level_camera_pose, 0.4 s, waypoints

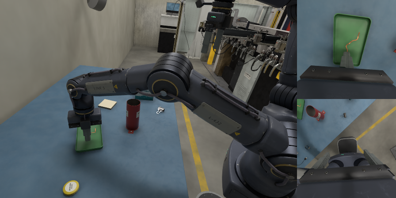R 252 122 648, 0 100 0, 63 0 77, 110. L -197 475 489, 0 100 0, 95 0 32, 0. Camera 504, 5 50 87, 100 -9 0
R563530412500600500563500577110 L451619372500600500595500532000

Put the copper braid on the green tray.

L451621372500600500595500532019
